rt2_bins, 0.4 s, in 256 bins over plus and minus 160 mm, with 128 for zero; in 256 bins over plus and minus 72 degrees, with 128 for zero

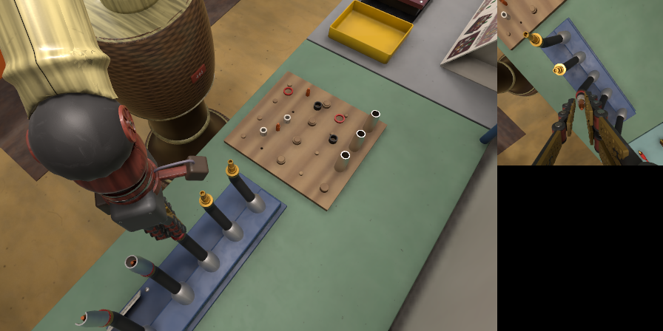R 504 -394 201, -1 0 -100, 78 -62 0, 18. Camera 719 -423 711, -29 33 -90, 82 58 -5

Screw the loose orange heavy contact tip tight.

0 128 127 128 129 128 214 221
